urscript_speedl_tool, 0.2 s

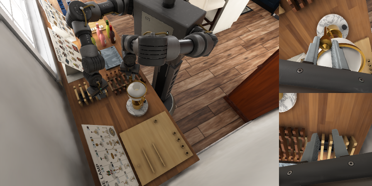R -232 806 432, 0 100 0, -70 0 -72, 27. L -53 785 555, 0 100 0, 98 0 -21, 24. Base. Camera 1079, 0 87 49, 100 0 0

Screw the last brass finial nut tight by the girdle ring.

speedl(in_tool([0.000, 0.000, 0.000, 0.00, 0.00, 0.00]), a=5) # right
rq_move(191) # right
speedl(in_tool([0.000, 0.000, 0.000, 0.00, 0.00, 1.94]), a=5) # left
rq_move(255) # left
set_base([0.000, 0.000, 0.00])
